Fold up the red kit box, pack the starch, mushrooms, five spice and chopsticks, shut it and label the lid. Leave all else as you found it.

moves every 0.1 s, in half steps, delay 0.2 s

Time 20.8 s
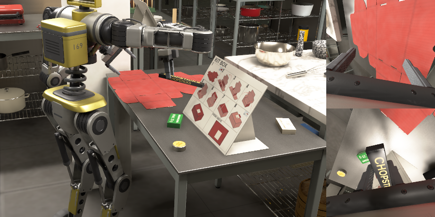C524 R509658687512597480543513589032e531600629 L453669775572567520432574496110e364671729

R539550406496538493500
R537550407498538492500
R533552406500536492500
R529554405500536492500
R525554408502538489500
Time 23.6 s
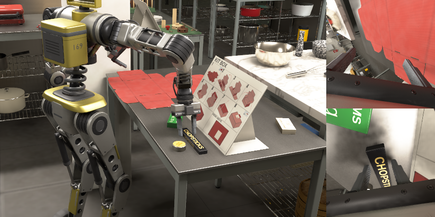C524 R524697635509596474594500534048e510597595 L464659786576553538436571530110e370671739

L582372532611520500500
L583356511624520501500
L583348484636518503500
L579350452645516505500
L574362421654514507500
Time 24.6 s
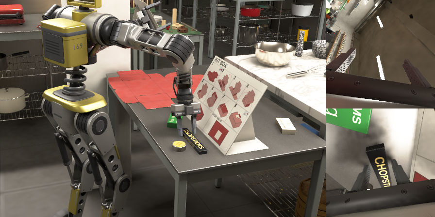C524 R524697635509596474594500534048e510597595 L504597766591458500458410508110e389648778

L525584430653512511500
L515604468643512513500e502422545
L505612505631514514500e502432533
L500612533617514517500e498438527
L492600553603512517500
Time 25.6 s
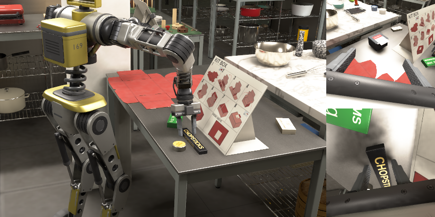C524 R524697635509596474594500534048e510597595 L507638765583543465452525416110e390616795

hold
L500502502
hold
hold
hold
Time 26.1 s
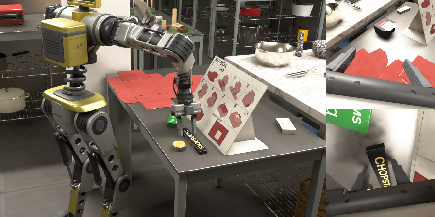C524 R524697635509596474594500534048e510597595 L506641771581550470450534421110e390614796

hold
R497468507500494500500 L484524526511508510490
R496440517500486502496 L468548555523514517477
R490452535500476502500 L457558570525518521500
R487482550502468501496 L457560570526518523487
R485498557502462501500 L461560569526518523500
R485500557500462502497 L460558567528518522487
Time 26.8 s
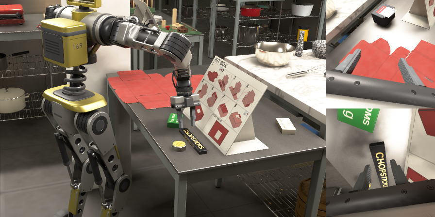C524 R523689640512596476589500546041e509596594 L499651782571564471438538432075e388614796

R483500558501462504500 L458558567528518522500
R483500558503462503496 L457558570526518523487
R483500558502462501500 L457556570526518523500
R481500558502462501497 L457554572528518522487
R480502556501462504500 L457554572528518522500
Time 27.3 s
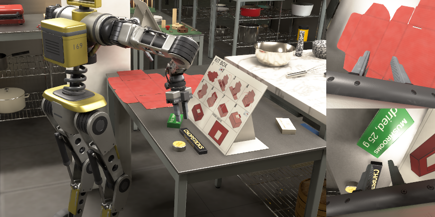C524 R519689655517597483568501574034e517601603 L488667800552583478420538454048e390614796

R480502556501462504497 L457554572526518523487
R481500558502462501500 L457554572526518523500
R480500556502462501497e525514545 L457552572528518522487
R478500557502462501500 L455552572528518522500
R478500557502462501496 L457552572525518521492
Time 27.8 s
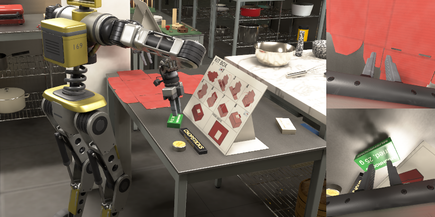C524 R514689670520598491538501593025e524606614 L477681819531595493407529477009e396614794

R476502555503462503500 L464558564523516519500
R476502555503462503497 L471560552520512516500
R476502555502462501500 L482542529513506509500
R476502555502462501497 L495516512505502503500
R476502555500462502500
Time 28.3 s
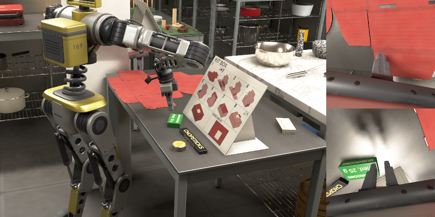C524 R507689685520598500503500600018e529611627 L467696835515598510401516495000e403619791

R476502555500462502497
R474502555502462501500
R475502551503464503500e506502550
R485502530502478501500
R494500510500492500500
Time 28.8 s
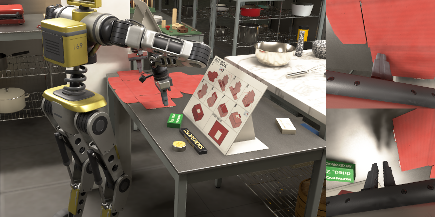C524 R501690700517598508468498595012e532613641 L467697836515598511401515496000e404619790

R498500500
hold
R499500504500498500497
R489502521500484502500
R479502542502470501500
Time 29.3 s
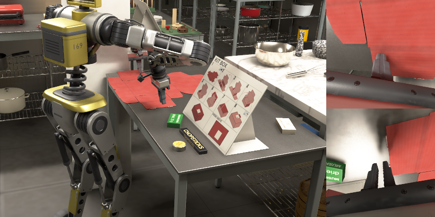C524 R500690703516598509461498592012e532613643 L467697836515598511401515496000e404619790

R473504552502464501500
R471506552502462501500
R469506553500462502500
R471508550500462502491
R474522545502466501500
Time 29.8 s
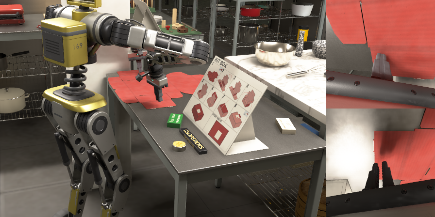C524 R493691714511598514437496578008e531615655 L467697836515598511401515496000e404619790

R479536534502474501500
R488536517500484502500 L500510500
R499528504 L497518497
R515514494 L484514485
R530510487 L469508472
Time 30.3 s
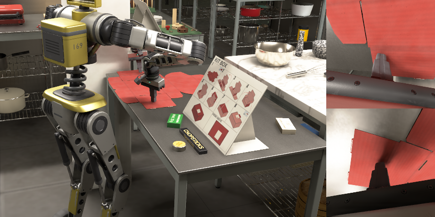C524 R488698723506598517421495561000e530619663 L467698836515598511401515496000e404620790

R541510482500502498500 L458510463
R545510481 L455510459
R545510483 L455510459e440486516
R543510484 L457510457
R541510484 L456510455
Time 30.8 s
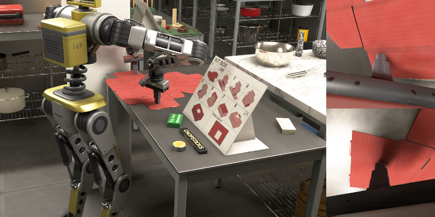C524 R495698720506598518420494560000e531616656 L459698829516598511401516496000e388617795

R542510486 L458510452
R540510488 L457510450
R540510488 L459510450
R541510490 L459510450
R539510491 L461510448
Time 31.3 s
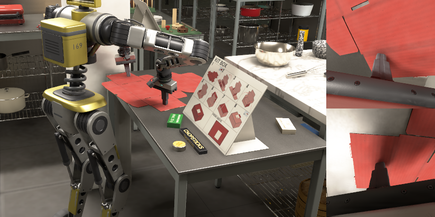C524 R504698717506598518420494560000e532613649 L449698818516598512401517496000e375614797

R537510493 L462510445
R535510494 L462510445
R534510496 L462510445
R532510497 L465510447
R524510496 L477510462
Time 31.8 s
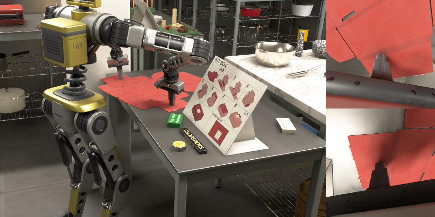C524 R513698716506598517420494560000e532612646 L439698804516598512401516496000e365613796

L490510482
hold
hold
R516510496 L491508480
R525510494 L487508462
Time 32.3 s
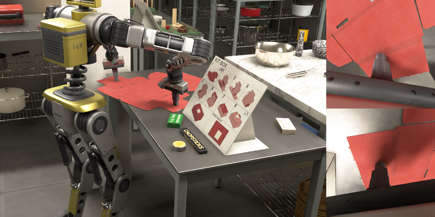C524 R515698716506598517420494560000e532611645 L437698799515598511401516496000e363613796

R531510493 L485510452
R529510493e501494496 L487510456
R521510495e501494498 L491510469
L494510483
hold
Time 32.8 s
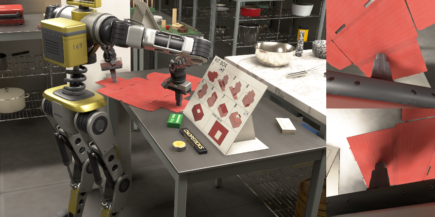C524 R520698715506598517420494560000e533610644 L434698791515598512401516496000e361614795

hold
R502474501498502500500 L500472490498498500500e497482503
R495444512497500503500 L504442481496494501518
R470452540497498513500 L514450462496482501500
R448486566493498522500 L520484436495470503536
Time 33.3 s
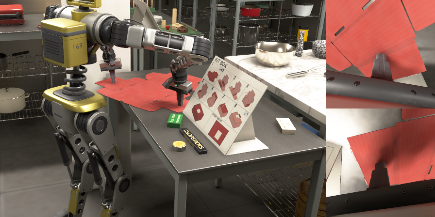C524 R520692716505599516421494561000e533607644 L434692789515598511401516494000e360611796

R439506580490498527500 L527502424493466504500
R437506581490498527500 L527502422493466504518
R436504579490498527500 L524502420495466503500
R437504581492498527500 L524502420494464501519
R439504580492498527500 L526502418494464501500
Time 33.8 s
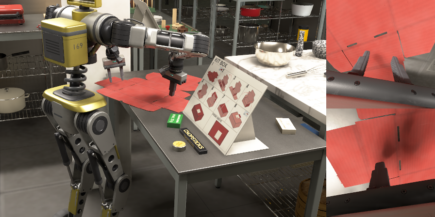C524 R505691736482598508422481560000e531612666 L440690770509599509407512465054e373616796

R438502578492498527500 L526500420494464501518
R438502578490496527500 L526498420493466504500e568528484
R438504578492496527500 L525498422493466504515e567526480
R447516570493498524500 L524498428494468501500
R462528554494500518500 L520500436496472501504
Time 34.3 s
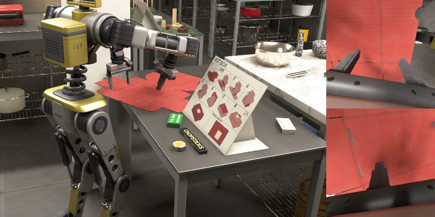C524 R488692757458591499427467560000e518620689 L447690748504600505423506436106e391625792

R478532530498500509500 L514514456496480501500
R494528510500500502500 L510526475498488500500
R502524501 L505522488
R502528500
L500502502498500500500
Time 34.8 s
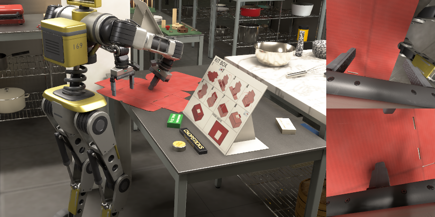C524 R482697764450586496430462560000e508625699 L450693738503600504434504425110e399631787

L500502502
hold
R502526500
hold
hold
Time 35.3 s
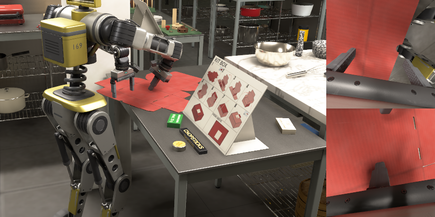C524 R482697764449586496430462560000e508626699 L450693737503600503435504425110e399631787

L501502506
hold
hold
L503500503
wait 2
L500506502510500491500
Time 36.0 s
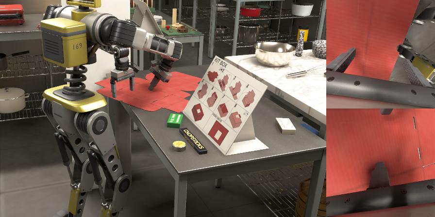C524 R482697764449586496430462560000e508626699 L450693738503600503435504425110e398631787

L500510502519500483500
L500510500522500480500
L502510500524500480500
L502508500524500480500
L502508501520498481500
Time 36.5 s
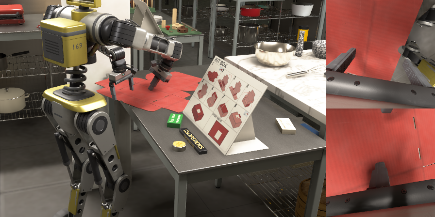C524 R482697764449586496430462560000e508626699 L450695738514598516436522426110e399633785

L509506510512498489500
L515502519505500497500
L517492519
L511484514500500500500
L509468512508500492500
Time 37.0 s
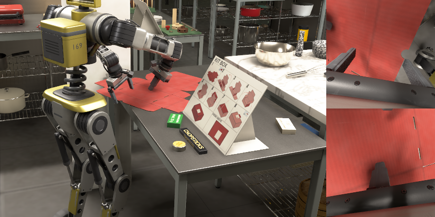C524 R482697764449586496430462560000e508626699 L452696739524593529440538430110e401634784

L511454514519500483500e526474504
L513450513524500478500e540464503
L516452517524498478484e544458502
L520458522517498486500e536456504
L522464525508498492469e525448510
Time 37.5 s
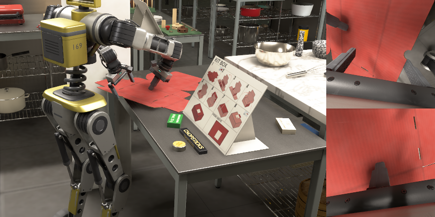C524 R483697765450586497430461560000e508626699 L453686741534586539444551435108e407628785

L518476523501500498500e515452511
L515488519498500500471e506464509
L515498519499498502500e500478508
L518506523497498503500
L523510529497500503500
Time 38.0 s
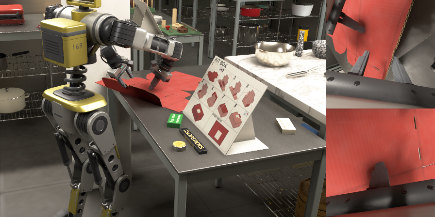C524 R483697765450587498430461560000e508625699 L457680745537583542446556437038e411618787

L529510536497500503500
L521508528
hold
L504502507
L504502507500500500494
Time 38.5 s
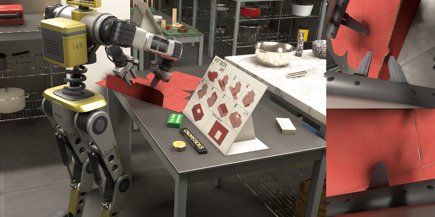C524 R483697765450587498430461560000e508625699 L461681750535585540445553436038e408616789

hold
L506504509
L515514521500498502500
L526524533497498503500
L529536536495500503500
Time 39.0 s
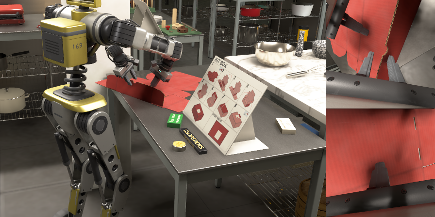C524 R483697765450587498430461560000e508625699 L462682751535585540444553436032e408616789

L527542535495500503500
L518544524495500505500
L512542518
L510540516499500502500
hold
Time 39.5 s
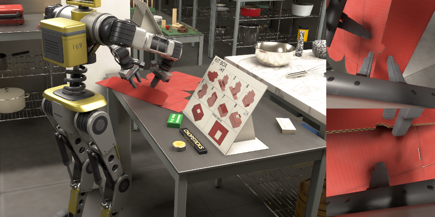C524 R483697765450587498430461560000e507625699 L467688757532588536443548433031e407617790

hold
hold
hold
hold
L504526509
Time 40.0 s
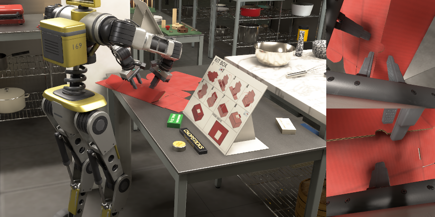C524 R483697765450587498430461560000e508626699 L468690757531588536442547433031e407617790

hold
hold
L490486492503500497500
L474454477505500497500
L458446461499502502500
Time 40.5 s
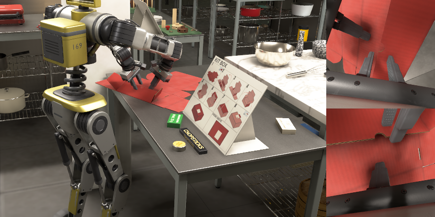C524 R483697765450587498430461560000e508625699 L468690758531588536443548433031e407617790

L446456453489506513493
L433462458485512522500
L425470469484518526486e474466519
L419496486484522526500
L417526503484522528489
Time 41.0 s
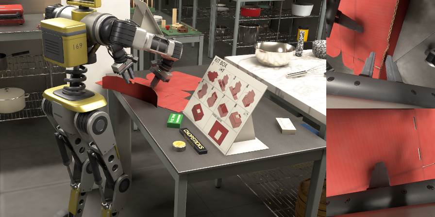C524 R483697765450586498430461560000e508626699 L454678747525593528434538435012e403611793

L417542514484522528500
L422550518486524526500
L436562532485526524500
L447568545488526519500
L460546557493528506500
